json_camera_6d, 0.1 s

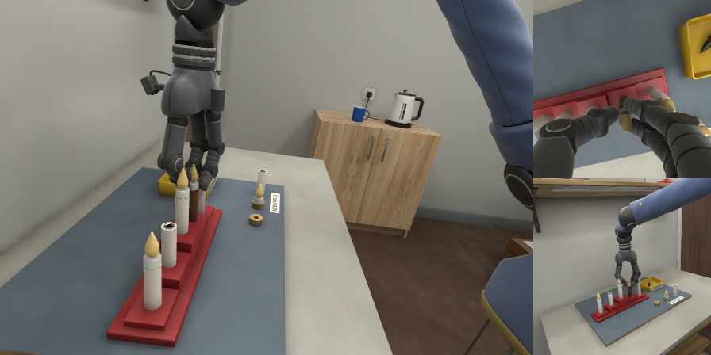R -126 3 522, -12 92 38, 36 -32 88, 7, tips 0 -16 176, 15 11 177, -15 17 178. Camera 1198, 12 -92 -38
{"arm": {"position": [-0.126, 0.003, 0.522], "rotation": [-0.927, -0.240, 0.288, 0.356, -0.320, 0.878], "gripper": 0.007, "thumb": [0.000, -0.016, 0.176], "index": [0.015, 0.011, 0.177], "middle": [-0.015, 0.017, 0.178]}}

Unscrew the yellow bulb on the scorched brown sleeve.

{"arm": {"position": [-0.127, 0.003, 0.523], "rotation": [-0.785, -0.320, 0.530, 0.608, -0.235, 0.759], "gripper": 0.012, "thumb": [0.000, -0.018, 0.176], "index": [0.015, 0.014, 0.177], "middle": [-0.015, 0.020, 0.178]}}
